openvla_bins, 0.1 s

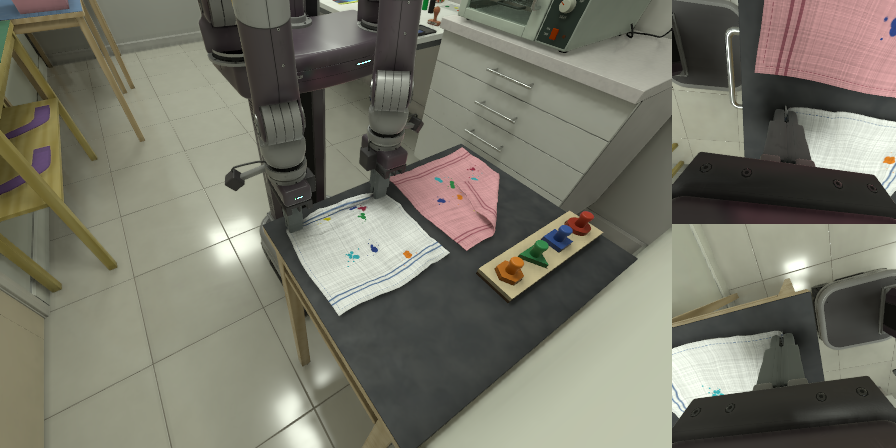R -84 -1 622, 0 69 73, -47 -64 61, 3. L 94 -74 691, 0 69 73, 46 64 -61, 3. Base. Camera 1256, 2 -67 -74

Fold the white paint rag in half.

129 125 124 128 128 128 0 128 125 124 128 128 128 1 128 128 128
